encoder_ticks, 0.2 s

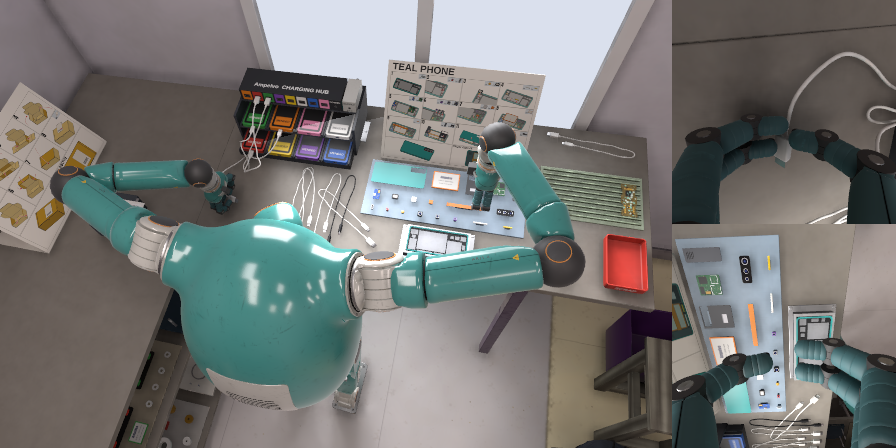R joints 48 99 -40 113 -80 86 29, 360 -428 194, -1 0 -100, -100 -1 1, 18, tips 0 -18 129, 12 17 130, -12 17 131. L joints 45 80 -63 134 -128 69 61, 341 291 25, 26 1 -97, 95 -18 25, 4, tips 0 13 128, 12 -5 131, -12 -13 131. Torso joints 486. Base. Camera -354 -322 1348, 44 18 -88, 21 -97 -9
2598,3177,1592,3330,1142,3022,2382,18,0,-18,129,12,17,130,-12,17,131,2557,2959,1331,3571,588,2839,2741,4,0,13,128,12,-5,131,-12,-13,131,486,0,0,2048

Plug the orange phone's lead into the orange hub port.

2598,3177,1592,3330,1142,3022,2382,18,0,-19,129,12,17,130,-12,17,131,2557,2959,1331,3572,588,2838,2736,0,0,4,123,12,5,125,-12,-5,126,486,0,0,2048
